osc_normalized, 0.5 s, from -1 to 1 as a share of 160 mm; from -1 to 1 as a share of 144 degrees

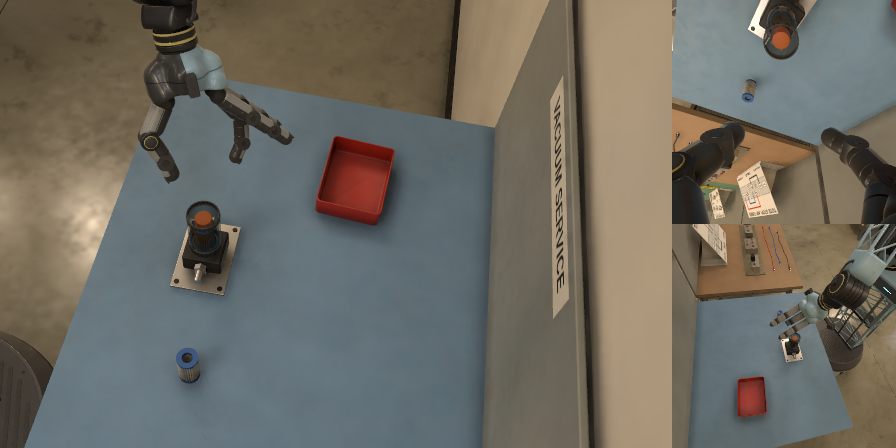R 672 89 1136, 14 -47 -87, 97 24 3, 79, tips 0 -53 176, 30 125 156, 0 49 178, -30 125 156. Camera 675 -633 2078, 16 52 -84, 98 -15 10

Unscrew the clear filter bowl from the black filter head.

[-0.027, 0.020, -0.211, 0.100, -0.135, -0.353, -0.03, 0.000, 0.000, 0.000, 0.000, 0.000, 0.000, 0.000, 0.000, 0.000, 0.000, 0.000, 0.000]
